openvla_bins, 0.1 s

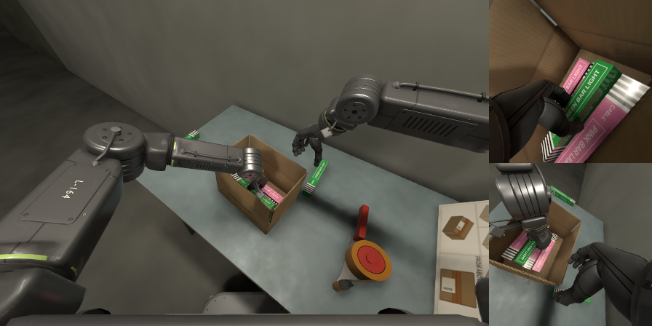R 173 -16 506, 12 80 59, -52 -45 72, 56, tips 13 5 105, 18 73 106, 3 74 106, -11 74 102, -23 75 92. L 26 101 657, -38 63 67, -75 22 -63, 29, tips 13 -17 105, 18 -59 106, 3 -58 105, -11 -56 102, -24 -54 92. Base. Head 0 50. Camera 645, 0 -64 -77

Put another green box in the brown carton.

128 128 128 128 128 128 179 128 128 128 128 128 128 128 128 128 128 128 128 128 128 128 128 128 128 128 128 128 97 128 128 128 128 128 128 128 128 128 128 128 128 128 127 128 128 128 128 128 128
